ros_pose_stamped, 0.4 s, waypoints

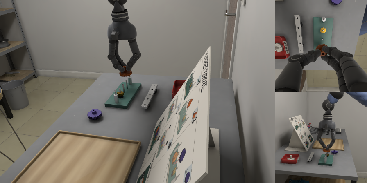R 753 44 938, 0 -1 -100, -93 37 0, 0, tips 0 -12 176, 15 12 178, -15 11 177. Base. Camera 795 -805 1282, -1 88 -48, 100 -4 -8
pose: {position: {x: 0.7529, y: 0.0442, z: 0.9375}, orientation: {x: 0.563, y: -0.826, z: 0.004, w: 0.002}}
gripper: {position: 0.0004}
thumb: {thumb_x: 0.0000, thumb_y: -0.0116, thumb_z: 0.1757}
index: {index_x: 0.0152, index_y: 0.0115, index_z: 0.1775}
middle: {middle_x: -0.0152, middle_y: 0.0112, middle_z: 0.1775}
base: {forward: 0.0000, left: 0.0000, turn_left: 0.000}

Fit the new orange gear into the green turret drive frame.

pose: {position: {x: 0.7527, y: 0.0455, z: 0.9236}, orientation: {x: 0.564, y: -0.826, z: 0.004, w: 0.001}}
gripper: {position: 0.0000}
thumb: {thumb_x: 0.0000, thumb_y: -0.0032, thumb_z: 0.1719}
index: {index_x: 0.0152, index_y: 0.0053, index_z: 0.1752}
middle: {middle_x: -0.0152, middle_y: 0.0056, middle_z: 0.1752}
